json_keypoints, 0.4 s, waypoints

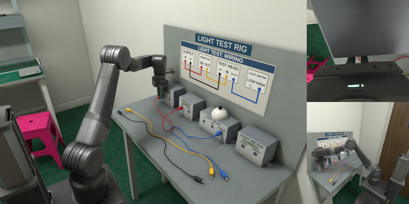R 610 345 918, -1 0 -100, 7 -100 0, 14. Base. Camera 16 -673 1537, 41 77 -49, 87 -49 -4
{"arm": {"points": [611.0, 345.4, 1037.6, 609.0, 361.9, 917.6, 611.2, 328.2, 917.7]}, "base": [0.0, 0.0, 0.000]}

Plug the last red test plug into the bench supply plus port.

{"arm": {"points": [619.7, 346.4, 1038.9, 621.6, 359.3, 918.8, 623.4, 332.7, 919.0]}, "base": [-0.3, 0.0, 0.000]}
